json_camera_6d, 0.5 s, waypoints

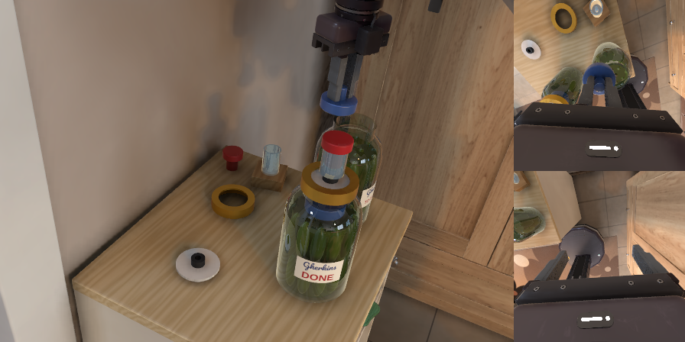R 350 -325 988, -8 81 59, 52 -47 71, 110. L 131 -126 826, -9 82 57, 82 -27 51, 17. Base. Camera 609, 8 -82 -57
{"right": {"position": [0.350, -0.325, 0.988], "rotation": [-0.852, -0.360, 0.381, 0.518, -0.470, 0.714], "gripper": 0.110}, "left": {"position": [0.131, -0.126, 0.826], "rotation": [-0.566, -0.514, 0.645, 0.820, -0.268, 0.506], "gripper": 0.017}, "base": [0.000, 0.000, 0.000]}

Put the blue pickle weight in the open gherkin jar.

{"right": {"position": [0.350, -0.325, 0.988], "rotation": [-0.852, -0.358, 0.383, 0.519, -0.469, 0.715], "gripper": 0.110}, "left": {"position": [0.166, -0.120, 0.839], "rotation": [-0.560, -0.518, 0.647, 0.824, -0.266, 0.500], "gripper": 0.000}, "base": [0.000, 0.000, 0.000]}
